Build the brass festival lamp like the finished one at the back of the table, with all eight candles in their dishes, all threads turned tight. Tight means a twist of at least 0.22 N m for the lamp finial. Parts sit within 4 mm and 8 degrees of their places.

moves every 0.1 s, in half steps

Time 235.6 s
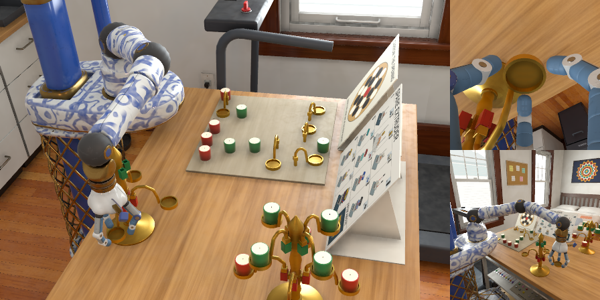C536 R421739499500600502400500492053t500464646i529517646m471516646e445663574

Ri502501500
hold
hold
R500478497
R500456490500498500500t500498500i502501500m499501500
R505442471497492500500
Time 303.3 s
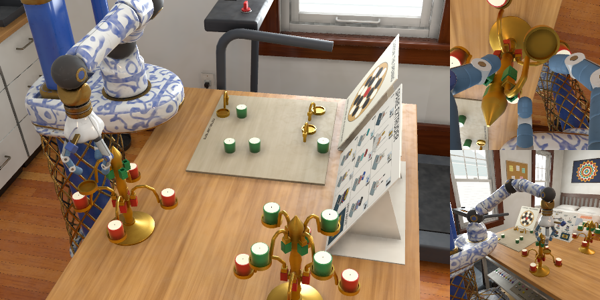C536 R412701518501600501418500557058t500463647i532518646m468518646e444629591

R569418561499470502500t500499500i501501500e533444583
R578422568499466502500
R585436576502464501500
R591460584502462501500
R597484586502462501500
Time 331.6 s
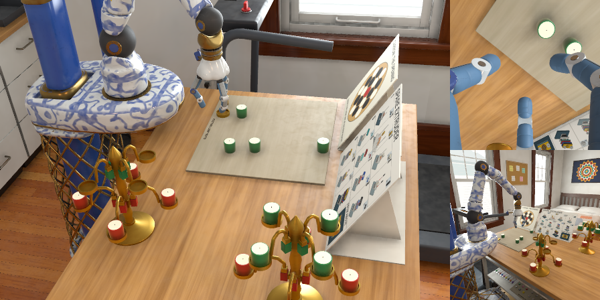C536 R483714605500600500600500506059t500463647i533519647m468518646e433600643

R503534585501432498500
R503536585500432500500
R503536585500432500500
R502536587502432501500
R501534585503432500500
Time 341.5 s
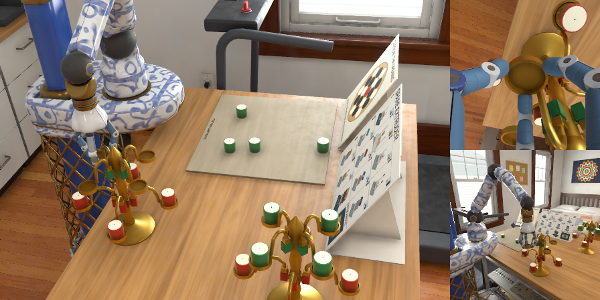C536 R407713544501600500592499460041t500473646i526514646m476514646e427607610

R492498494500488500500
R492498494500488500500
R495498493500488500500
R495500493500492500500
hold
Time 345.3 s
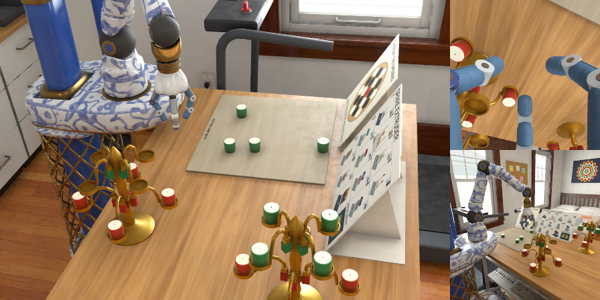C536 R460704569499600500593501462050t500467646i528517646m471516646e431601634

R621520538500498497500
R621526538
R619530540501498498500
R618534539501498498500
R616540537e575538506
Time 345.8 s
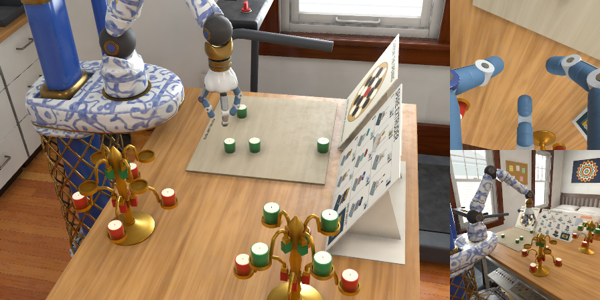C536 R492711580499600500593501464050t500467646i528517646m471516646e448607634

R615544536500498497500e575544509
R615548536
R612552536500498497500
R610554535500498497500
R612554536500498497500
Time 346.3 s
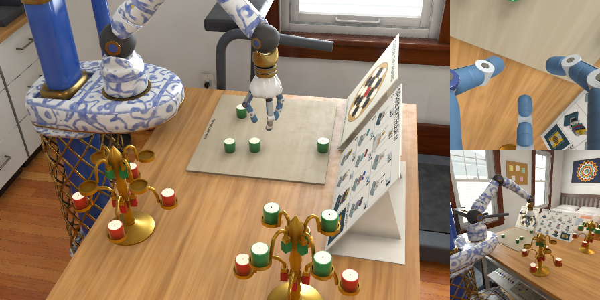C536 R522723591499600500594501465050t500467646i528517646m471516646e468621636

R613554535500498497500
R612554534500498497500
R607554533
R603552532500498497500
R590544526
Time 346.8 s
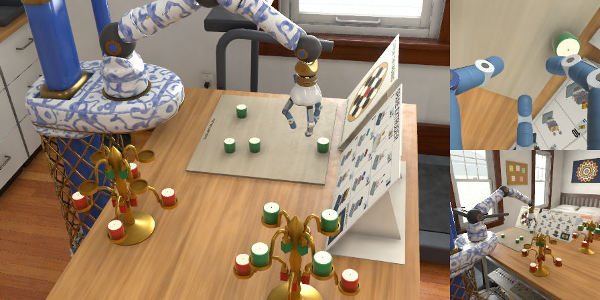C536 R550737601499600500594501466050t500467646i528517646m471516646e484644636

R573536521500498497500
R553526514
R537520509
R519510502
R507504498
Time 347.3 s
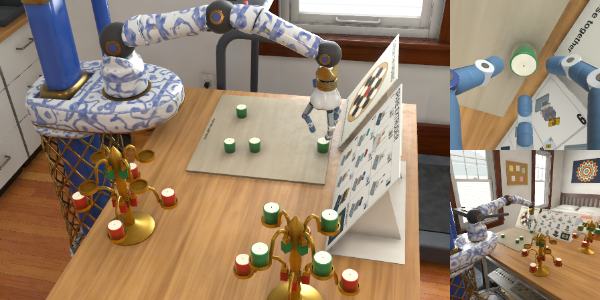C536 R563744605499600500594501467050t500467646i528517646m471516646e490661634

hold
hold
R497514497
R495528496
R497538497
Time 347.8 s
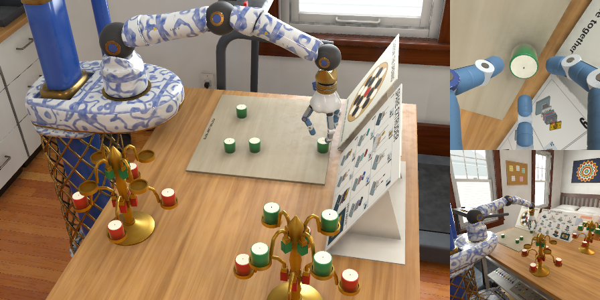C536 R563747604500600500594500467050t500467646i528517646m471516646e490662633

R498540499t500502500i498499500m501499500
R500534500t500504500i496497500m503498500
R500524500t500504500
R500512500t500504500i496498500m503498500
Rt500504500i496498500m503499500
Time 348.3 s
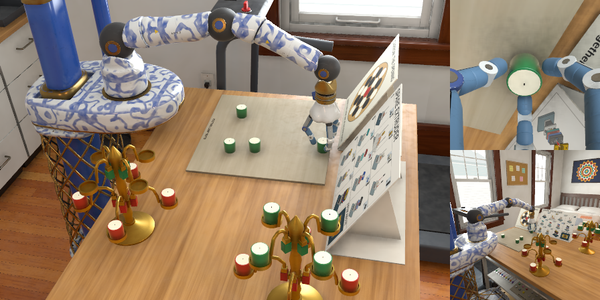C536 R563754604500600500594500467042t500471646i525514646m474515646e491666633

Rt500504500i496498500m503499500
Rt500504500i496498500m503498500
Rt500504500i496498500m503498500
Rt500499500i501500500m503498501
Ri501500500m503498501
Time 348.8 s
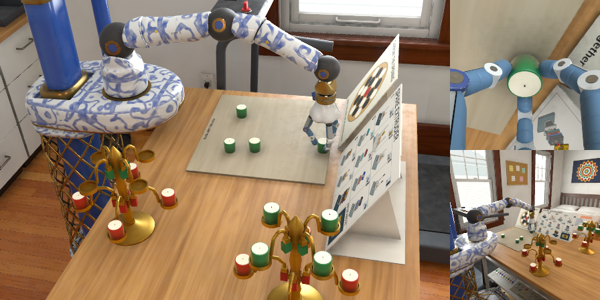C536 R563754604500600500594500467035t500475647i521513647m478513646e491666633

Rt500503499i496497498m502499499
Rt500508498i491494497m506497497
hold
R500500500i492495497m506496497
Rm506496497
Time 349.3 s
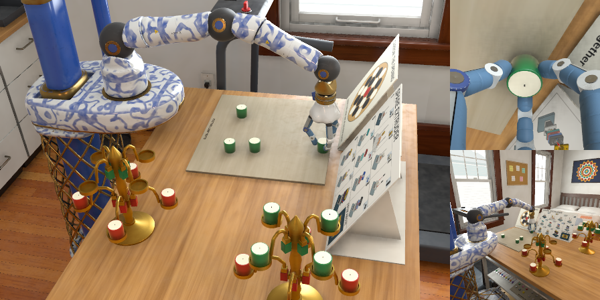C536 R563754604500600500594500467032t500476647i520512647m479512646e491666633

hold
R499500502
hold
hold
R493482497
R482462491
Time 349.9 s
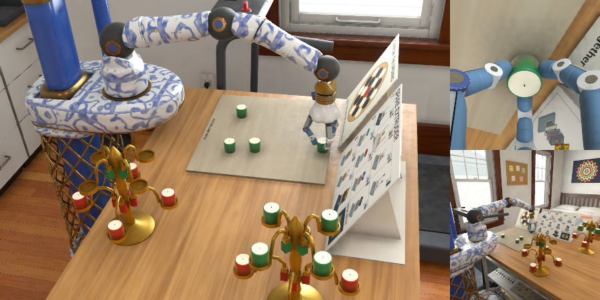C536 R563754604500600500594500467032t500476647i520513647m479512646e491665633

R459448480e487430510
R437446470e476412511
R417440459500498500500
R404434453t500508497i490494496m508496497
R398432451t500509497i489493495m509496497
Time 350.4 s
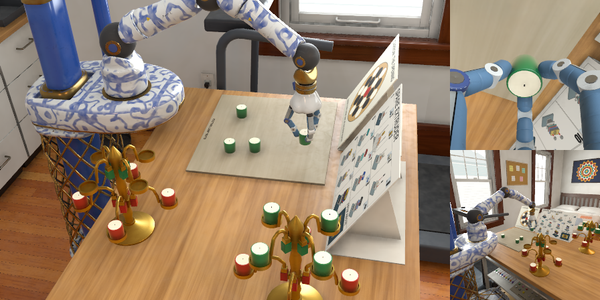C536 R545739596501600500595499468032t500476647i520513647m479512646e482641635

R398432451
R398432448500498503500
R396432447m509495496
R395436449
R392442449
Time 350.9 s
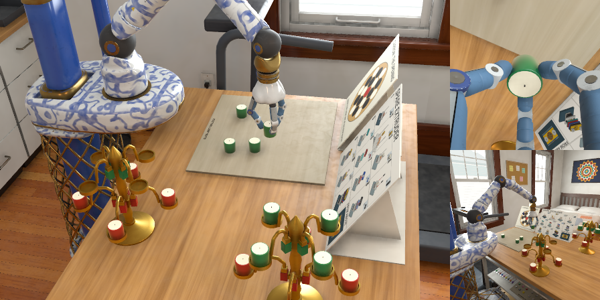C536 R521723584501600500595499469032t500476647i520513646m479512646e465620632

R390446445
R390452445500498503500
R387458445e446468490
R386464444e449472490
R384470443e451476484
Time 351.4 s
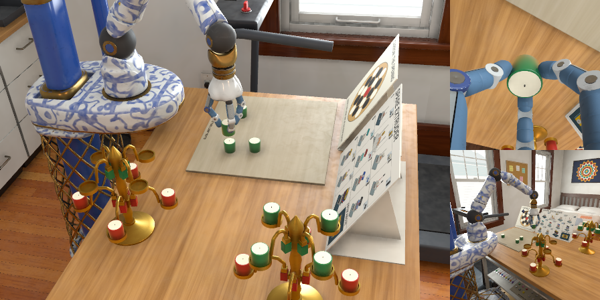C536 R489709568501600500595499470032t500476647i520513646m479512646e449609629

R383474441e454482481
R382480443500498503500e459488480
R383484444t500508497i490494496m507496498
R387486445i489493495m508496497
R392488446i491493496m507496498
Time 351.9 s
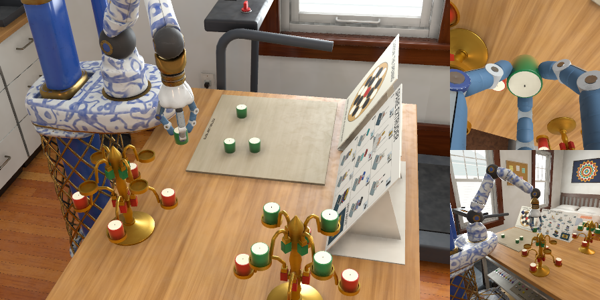C536 R458704553500600500596500471032t500476647i520513646m479512646e438606623

R406490455t500507497i492494496m506497497
R422492463500498500500t500506498m506497498
R445494473
R462496480
R480498489
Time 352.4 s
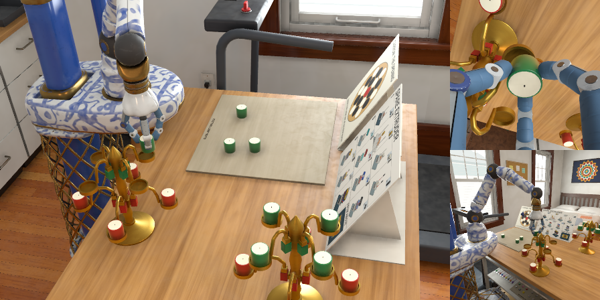C536 R440703544501600501596500472032t500476647i520513646m479512646e433606617

R494498498499500502500
hold
hold
R500508500499500504500
R499514502497500507500
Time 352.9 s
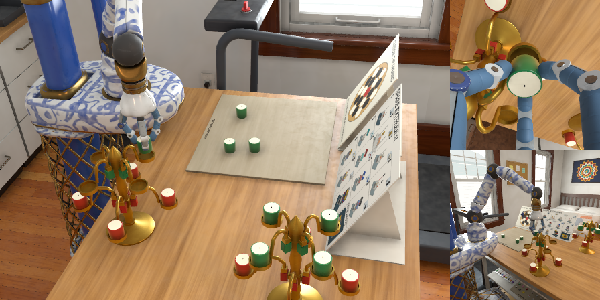C536 R439703543499600500596501472032t500476647i520513646m479512646e434606617

R500518503
R500516500497500503500
R500516500
R500514500t500505498i494496498m505498499
Rt500502499i498499499m502499499
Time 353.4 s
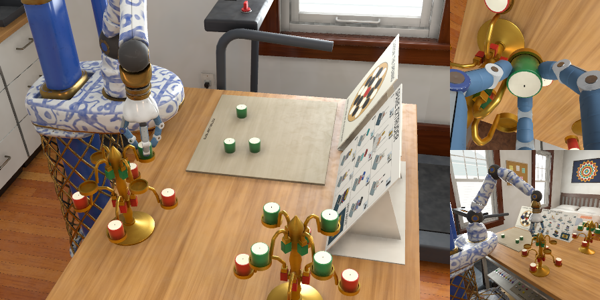C536 R439708544496600498596503472032t500476647i520513646m479512646e435607617

Rt500499500i501500500m499500500
Rt500499500i501500500m499501500
Rt500498500i501501500m498501500
Rt500497500i502501500m498501500
Rt500494500i505503500m495503500
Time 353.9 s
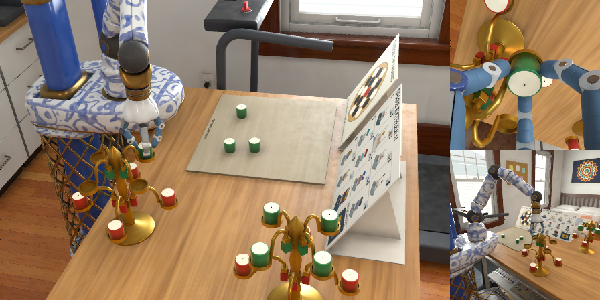C536 R439708544496600498596503472037t500473647i522514647m476514647e436607617

Rt500494500i506502500
hold
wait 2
Ri501500500
hold
hold
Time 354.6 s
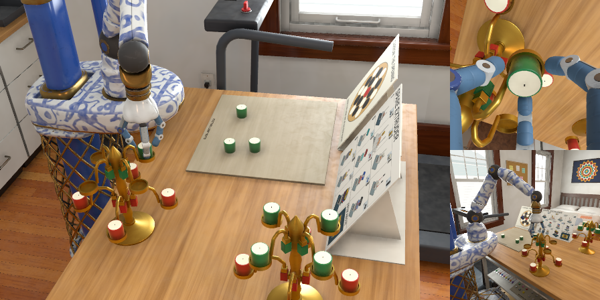C536 R439708544496600498596503472049t500467647i528516647m472516647e436607617

R503480503
R508460509501500498500
R529456528503500497500
R549466550504502495500m499500500
R563486574502506494500
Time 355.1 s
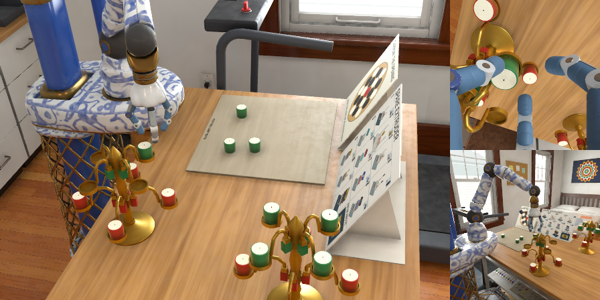C536 R446699551499600499596501471049t500467647i528516647m472516647e433604623

R564506593501512496500
R559524602501516498500
R555538604501520498500
R554544605501520498500
R553546607503520500500
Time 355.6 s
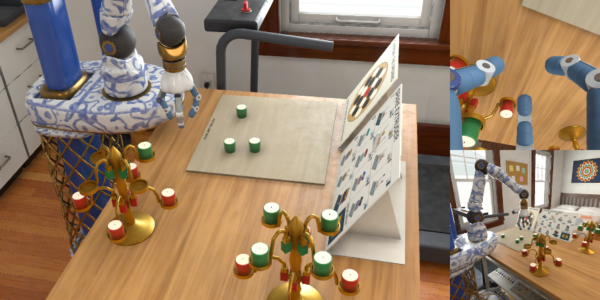C536 R461708579500600499590500456049t500467647i528516647m471516647e427599636

R553546607503522500500
R551546605501522498500
R551544605501522498500
R551544605501522498500
R552544604501520498500
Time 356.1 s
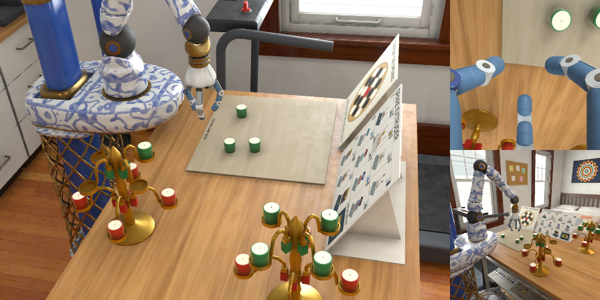C536 R475720607500600499579500439049t500467647i528516647m471516647e430599642

R554544605501520498500e545510531
R553546607501522498500
R553546607501522498500
R552546604501522498500
R552544604501522498500
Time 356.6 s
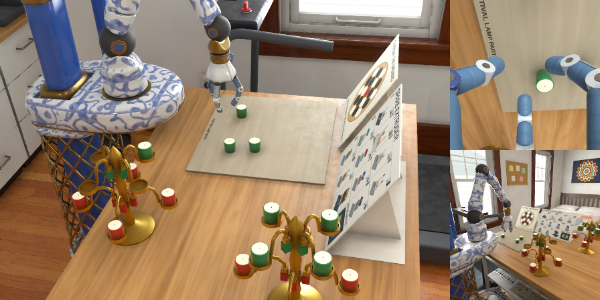C536 R488733635499600499566500425049t500467647i528516647m471516647e443603651

R552544601503520500500
R550540597501518498500
R544536582501516498500
R536530570501514498500
R527522550501510498500
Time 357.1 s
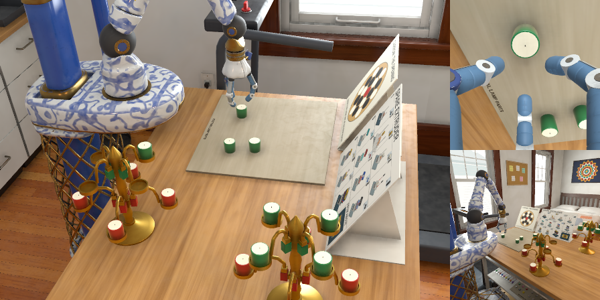C536 R499742657499600499554500416049t500467647i528516647m471516647e455611665

R519514534501508498500
R509506518
hold
R500500500
hold
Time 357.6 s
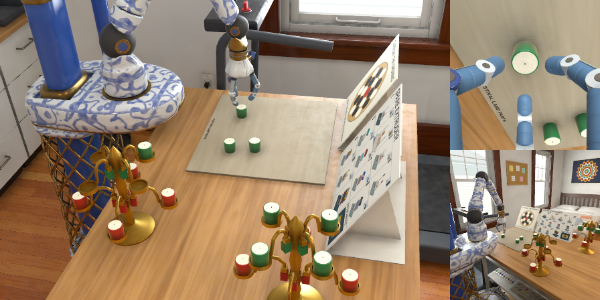C536 R501743661500600500551500414049t500467647i528516647m471516647e456613668

R501502498
R500514500
R500528500
R500540500
R498542499t500503500i497498500m503499500
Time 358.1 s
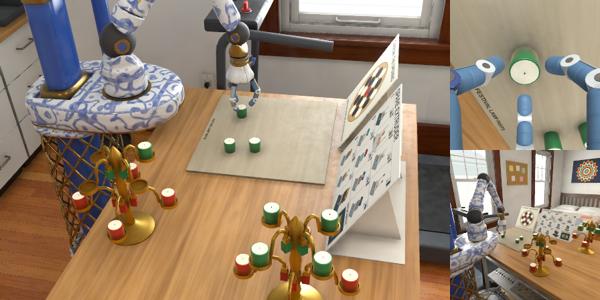C536 R501749661500600500551500414049t500467647i528516647m471516647e460616668

R498534499t500505500i495497500m505498500
R500524500t500505500
R500512500t500505500i495497500m505497500
Rt500505500i495497500m504497500
Rt500505500i495497500m504497500
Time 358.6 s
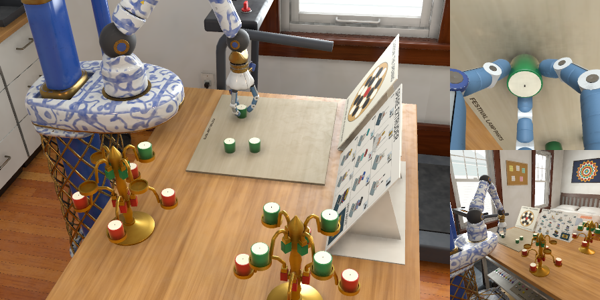C536 R501755661500600500551500414035t500475647i522513647m478513647e464619667

R500500500t500501500i499499500m505497500
Rt500502499i497498499m503499499
Rt500506498i492495497m507496497
Rt500509496i489493494m510495495
Rt500507497i491494495m508496496
R498496499i492495496
R496480492m507496497
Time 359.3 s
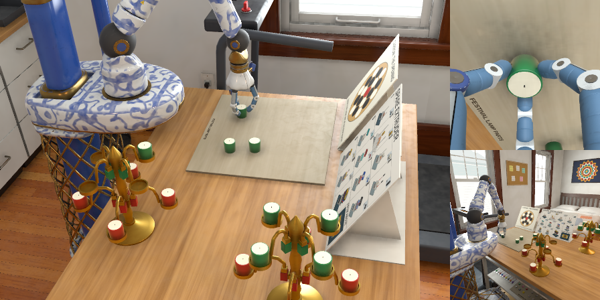C536 R501754661500600500551500414032t500476646i520512646m479512646e464619667

R494462479500502500500
R485454455500508500500
R478450431500512500500
R472446408500516500500t500508497i491494496m508495496
R467440394500518500500i490493496m510494496
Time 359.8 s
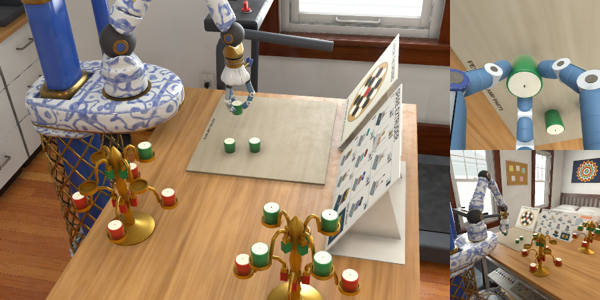C536 R497742646500600500544500410032t500476646i520512646m479512646e455611659

R466438390500518500500t500509497i488493495
R466438390499518502500
R466438390499518502500
R466436390499518502500i489493495m511494495
R465436387499518502500
